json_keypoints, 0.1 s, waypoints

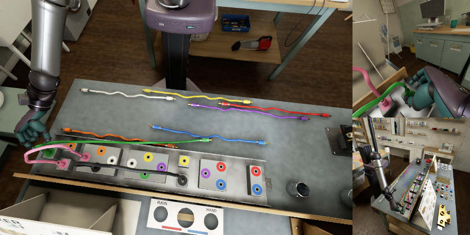R 671 -388 944, 62 32 -72, 46 -89 0, 17, tips 15 25 124, 15 69 125, 6 44 70, -10 41 63, -21 39 59. Base. Camera 754 101 1506, -41 -5 -91, -13 99 1
{"arm": {"points": [596.9, -426.9, 1030.3, 662.4, -371.5, 944.4, 679.5, -404.3, 944.2], "thumb": [15.1, 24.6, 124.1], "index": [15.1, 69.3, 124.9], "middle": [6.3, 43.9, 69.9], "ring": [-10.1, 40.7, 62.8], "little": [-21.4, 38.9, 58.6]}, "base": [0.0, 0.0, 0.000]}

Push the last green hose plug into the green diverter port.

{"arm": {"points": [552.5, -406.9, 1042.5, 616.3, -357.5, 951.8, 631.1, -391.5, 951.3], "thumb": [14.7, 24.6, 124.2], "index": [14.6, 69.0, 124.7], "middle": [6.3, 43.8, 72.0], "ring": [-10.1, 40.6, 64.6], "little": [-21.0, 39.3, 58.8]}, "base": [-0.1, -0.7, 0.000]}
